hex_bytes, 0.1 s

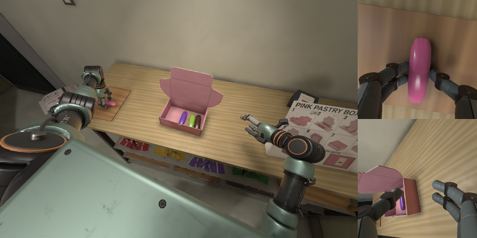R 307 516 329, -25 59 77, 61 71 -35, 49, tips 0 -34 146, 12 32 146, -12 32 146. L -464 668 582, -14 99 -1, 15 3 99, 30, tips 0 27 145, 12 -20 146, -12 -22 146. Base. Camera 696, 0 83 56, 100 0 0

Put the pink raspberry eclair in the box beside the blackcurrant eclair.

8008008008008008009AB8008008008008008008008008008127FF789800800800E158007F1800800800800800800800800800800
